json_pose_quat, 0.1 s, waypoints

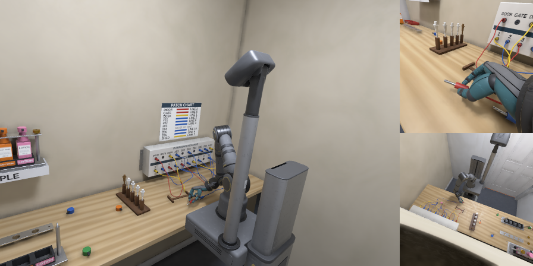R 356 -20 42, -12 58 -81, 96 27 5, 3, tips 13 29 103, 13 51 104, 5 38 53. Base. Camera -483 806 777, 69 -68 -26, -68 -73 11
{"arm": {"position": [0.356, -0.020, 0.042], "rotation": [0.232, -0.567, -0.762, -0.208], "gripper": 0.003, "thumb": [0.013, 0.029, 0.103], "index": [0.013, 0.051, 0.104], "middle": [0.005, 0.038, 0.053]}, "base": [0.000, 0.000, 0.000]}

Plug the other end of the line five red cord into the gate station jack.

{"arm": {"position": [0.383, -0.023, 0.085], "rotation": [0.168, -0.588, -0.714, -0.341], "gripper": 0.000, "thumb": [0.014, 0.034, 0.102], "index": [0.013, 0.047, 0.103], "middle": [0.005, 0.037, 0.053]}, "base": [0.000, 0.001, 0.000]}
